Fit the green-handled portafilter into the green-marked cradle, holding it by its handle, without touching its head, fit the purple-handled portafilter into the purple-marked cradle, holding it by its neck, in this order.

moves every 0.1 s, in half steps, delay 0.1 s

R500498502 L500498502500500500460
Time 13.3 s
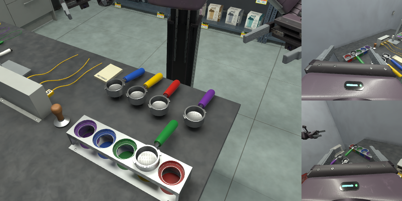C545 R446581436541511409409518462110e438616557 L561577367411513457459513590110e635604461

L490508500504498497460
L473522498507492493460
R499500504 L452538494512488490500
L436556491518484485500
R498500502 L427564490519480483460
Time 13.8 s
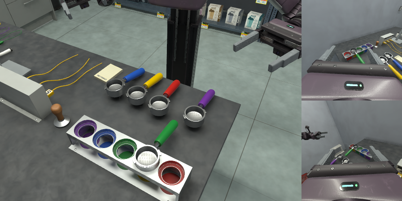C545 R446581436541511409409518462110e438616557 L555582365414520454455509589100e635604460

L425566490519478483470
L427566490521478482500e487486449
L427568490521478482500e475490437
L427568490521480482500e458502430
L427568490521480482500e435518426
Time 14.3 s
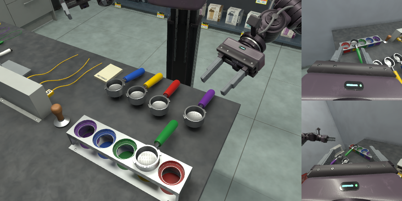C545 R446581436541511409409518462110e438616557 L533603361431546444438501578056e632601449

L430566492521478480500e419524428
L432562493521478480500e407522432
L442554496521480482500e407516441
L455548497521480482500
L459546495519482483500
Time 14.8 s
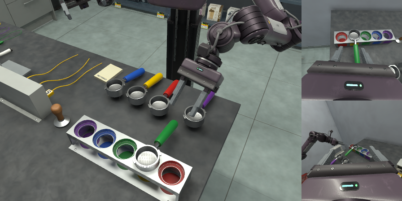C545 R446582436540511409409518462110e438616557 L515621358452568444423498564056e610606431

L456552493516486485500
L460558491514488489500
L466562490511488492500
L476550492507490493500
L491532495505494495500
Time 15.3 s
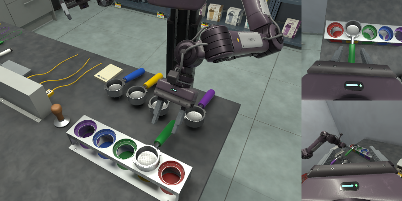C545 R446582436541511409409518462110e438616557 L503637356468580450415500553056e591607423

L500514498504498497500
hold
L502500502
hold
hold
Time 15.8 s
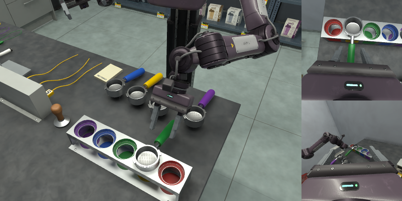C545 R446581436541511409409518462110e438616557 L503640355471582451414501552056e588607422

hold
hold
L503496504
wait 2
L502502500
L499520494
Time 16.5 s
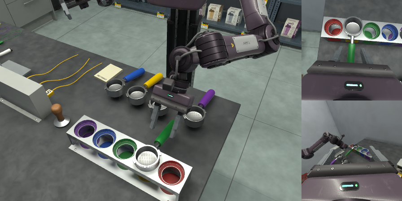C545 R446581436541511409409518462110e438616557 L503640355471582451414500552056e588607422

L496542487500498502500
L491564481
L488574480
L491560485
L495536493
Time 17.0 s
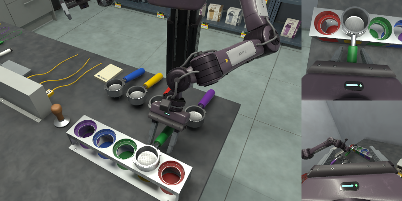C545 R446582436541511409409518462110e438616557 L500655350471582451414500551056e589608423

L500514498
hold
hold
L500498502500500500460
L500498500500500500460
L502498500500500500460
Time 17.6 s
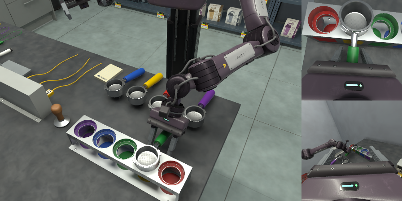C545 R446581436541511409409518462110e438616557 L500658350471582451414500551056e588608423

hold
L502498502500500500460
L502498502500500500472
hold
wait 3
L502478502
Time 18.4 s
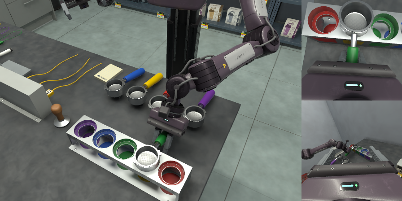C545 R446581436541511409409518462110e438616557 L500658350471582451414500551026e588608423

L500456502498500500500e494500499
L492430503496500503500
L484416511495500505500
L460432525
L438464541
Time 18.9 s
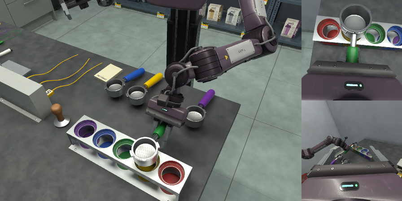C545 R446581436541511409409518462110e438616557 L498646350470581450414500551026e586607422

L434492542
L445506534
L471514521
L491512510
L503506504
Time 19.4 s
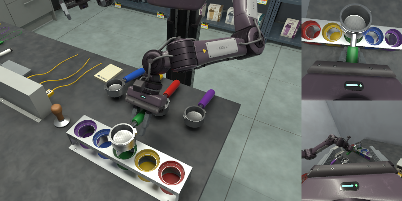C545 R445582436541511409409519462110e438616557 L483644359470581449414500551026e576608422

hold
hold
hold
hold
L500510502494500503500
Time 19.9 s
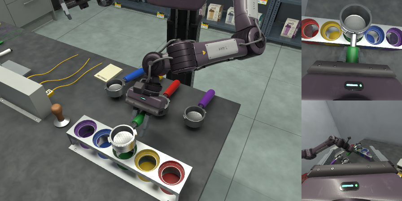C545 R446582436541511409409518462110e438616557 L483646359470581449414500551026e577608422

L500528502490498504500
L502538502492498503500
L502538502
L502532502
L502524502498500500522
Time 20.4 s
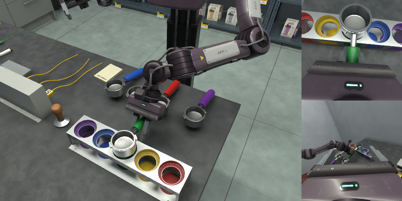C545 R446582436541511409409518462110e438616557 L483654359469578446414500550026e580608422

hold
L502498502
hold
hold
hold
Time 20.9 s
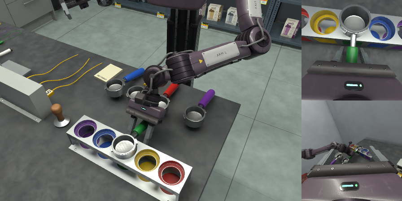C545 R446581436541511409409518462110e438616557 L483657359469578445414501550048e581608422

hold
hold
L507478507
L510452512e501508506
L511428516
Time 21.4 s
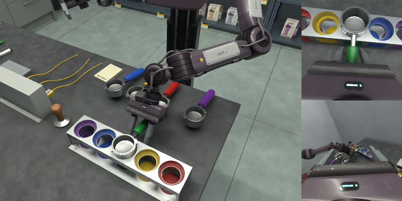C545 R446582436541511409409518462110e438616557 L483654360469578445414501550048e581608422

L516416524502500502492
L536422534506500499500
L553440540507500495500
L554468533507500495500
L547488527e514486489
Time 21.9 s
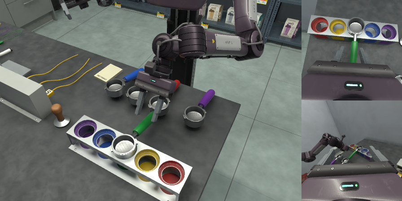C545 R446582436541511409409518462110e438616557 L491636367469579448414500551047e579613426

L539496524506500497500e559430443
L544502523507500495500e570408435
L562504530511500494500e571412453
L578502544513500494500e580412470
L592500551515500491500e585416486
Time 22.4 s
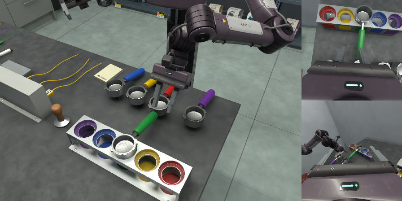C545 R446582436541511409409518462110e438616557 L505635375472584453414500551040e593598417

L596500555515502491500e584428502
L596504555517502491500e577436513
L594508555520502488500e566438517
L585514548520502488500e561448522
L573524538515500491500e555460527
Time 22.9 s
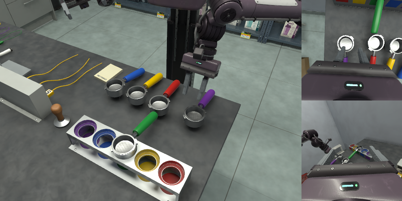C545 R446581436541511409409518462110e438616557 L531636390479592466415500552040e615578418

L551530526510500496500e539472524
L524526510506500497500e513486508
L507516503e500494498
L500506500e498500498
hold
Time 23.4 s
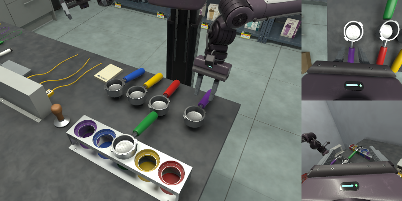C545 R446581436541511409409518462110e438616557 L540642394483595472415500552040e624572422

hold
hold
L498512498500502500500
L493528493
L492540489
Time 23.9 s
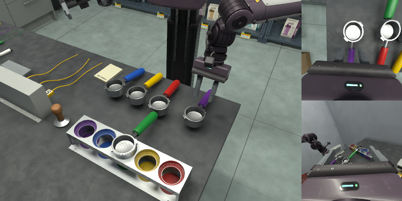C545 R446581436541511409409518462110e438616557 L539645393483595473415500553040e624572422

L492544489
L495536493
L497520496
L500508500
hold
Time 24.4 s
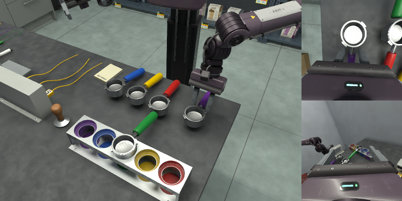C545 R446581436541511409409518462110e438616557 L537654390483595473415500553040e621576422

L500498502
L500498502500500500460
hold
hold
hold
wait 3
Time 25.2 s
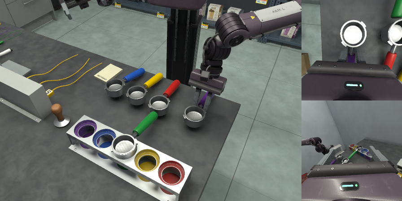C545 R446581436541511409409518462110e438616557 L537654391483595473415500553019e621576422

hold
hold
hold
L500476502
L500450500
L489420498e493466485
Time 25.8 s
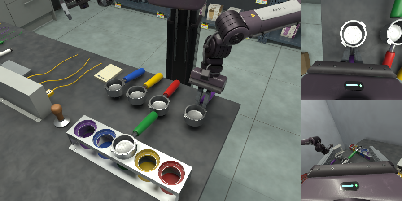C545 R446582436541511409409518462110e438616557 L537651391483595473415500553013e621576421

L480406499e482446475
L452414494e451438460
L425434490e429436449
L408462485e409436453
L400482484e400440460
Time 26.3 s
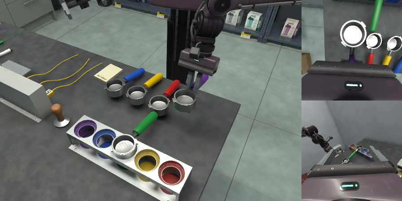C545 R446581436541511409409518462110e438617557 L527632389483595473415500553013e611562413

L398492485e393444469
L400494486e393458480
L402494486e394478487
L400494486e397496493
L400494486498498502500e401500501
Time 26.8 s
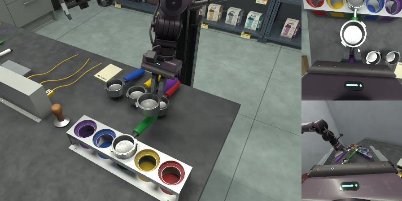C545 R446582436541511409409518462110e438616557 L497631384484595473415500553013e582550405

L400494486
L400494484
L400494486
L402496486
L404498486
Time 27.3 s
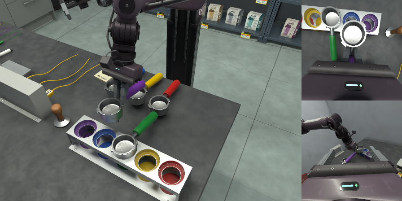C545 R445582436541511409409518462110e438616557 L468631379484595473415500552013e554551409

L413504486
L429510490
L459512495
L486512498
L500504498
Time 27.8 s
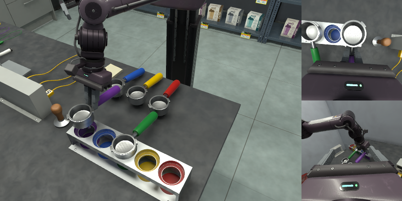C545 R445582436541511409409519462110e438616557 L448634377483595473415500552013e529555422

hold
hold
L505498503
L505500503
L506512501
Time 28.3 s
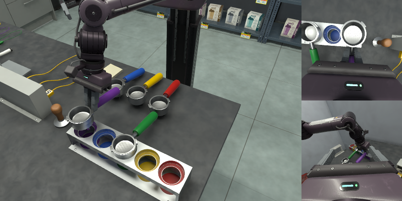C545 R445582436541511409409518462110e438616557 L448635376483595473415500552013e528556423

L506526501
L507536503
L505536503
L504528501
L504520501500498500521
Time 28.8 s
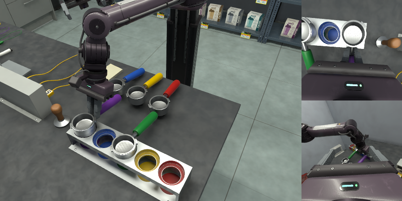C545 R446582436541511409409518462110e438616557 L449643376483595473415500552013e527561423

L505510503
hold
hold
hold
hold
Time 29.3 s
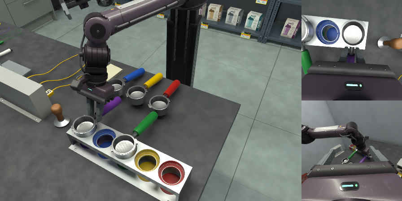C545 R446582436541511409409518462110e438616557 L449646376484595473414500551030e526563424

hold
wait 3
L507498503
hold
hold
hold
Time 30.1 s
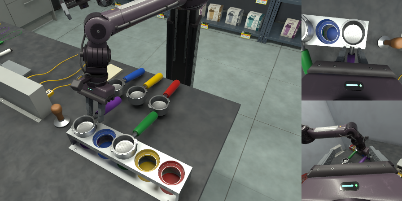C545 R446582436541511409409518462110e438616557 L449647376484595473414500551034e527563423

L507476507
L513454514500500502500
L524438524499502504500
L534432533496504511500
L539436538493504519500e594478446
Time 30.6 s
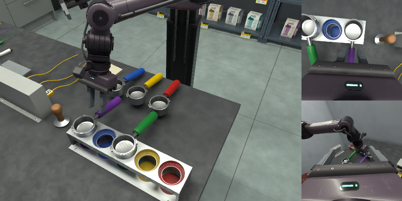C545 R445582436541511409409518462110e438616557 L451638379482594472415499552034e534557418

L543442539492504524500e605498452
L539454536492506524500e594498466
L531466529493504519500e572496480
L517480519498502511500e539498491
Le512502498
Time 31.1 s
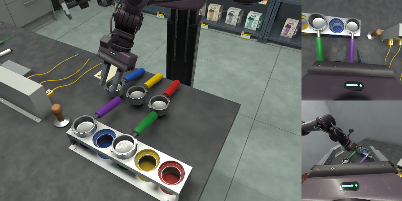C545 R446581436541511409409518462110e438616557 L461623389462586466418486556034e560553407

L502498502
hold
hold
hold
L502498502
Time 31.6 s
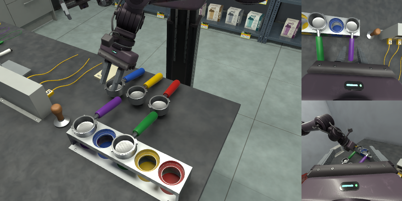C545 R446582436541511409409518462110e438616557 L461623389462586467419485556034e562553406

hold
hold
hold
hold
hold
hold
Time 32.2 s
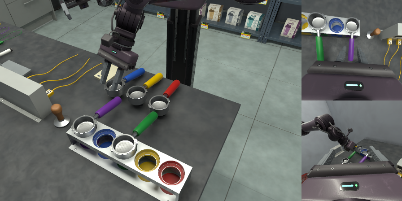C545 R446582436541511409409518462110e438616557 L461623389462586467419485556034e561553406

hold
hold
hold
hold
hold
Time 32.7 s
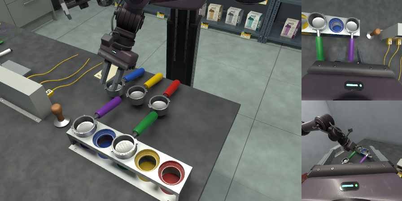C545 R446582436541511409409518462110e438616557 L461623389462586467419485556034e561553406

done
